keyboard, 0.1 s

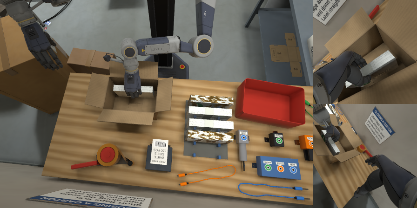R -456 600 434, 0 100 0, 37 0 -93, 96, tips 15 -12 123, 21 106 124, 4 106 125, -13 107 122, -28 104 102. L -164 801 357, 1 99 15, 9 -16 98, 30, tips 15 -23 124, 20 -69 125, 4 -69 125, -12 -68 121, -28 -66 110. Base. Camera 926, -5 94 32, 100 5 0

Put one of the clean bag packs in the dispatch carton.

L> z12 thumb 0 4 0 index 0 -5 0 middle 0 -5 0 ring 0 -5 0 little 0 -7 0
